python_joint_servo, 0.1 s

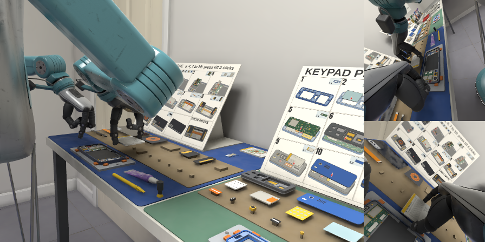R joints 52 11 -85 107 10 -96 86, 400 26 47, 1 0 -100, 100 1 1, 40, tips 15 8 125, 16 81 126, 6 44 67. L joints 16 57 -49 134 36 -54 10, 309 155 41, 1 0 -100, -59 81 0, 0, tips 21 -44 80, 17 -48 124, 6 -44 75. Torso joints 336. Base. Camera 24 -680 252, 61 77 -19, 78 -62 4
right.servo_j([0.913, 0.192, -1.485, 1.861, 0.171, -1.670, 1.496])
right.gripper.move(0.040)
right.move_thumb(0.015, 0.008, 0.125)
right.move_index(0.016, 0.081, 0.126)
right.move_middle(0.006, 0.044, 0.067)
left.servo_j([0.279, 1.001, -0.852, 2.342, 0.633, -0.934, 0.167])
left.gripper.move(0.000)
left.move_thumb(0.021, -0.044, 0.080)
left.move_index(0.017, -0.048, 0.124)
left.move_middle(0.006, -0.044, 0.075)
torso.move(0.336)
base.move(0.000, 0.000, 0.000)

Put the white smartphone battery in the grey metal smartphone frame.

right.servo_j([0.858, 0.158, -1.544, 1.950, 0.111, -1.785, 1.559])
right.gripper.move(0.025)
right.move_thumb(0.015, 0.013, 0.125)
right.move_index(0.015, 0.077, 0.125)
left.servo_j([0.278, 1.000, -0.853, 2.341, 0.632, -0.933, 0.167])
left.move_thumb(0.022, -0.044, 0.081)
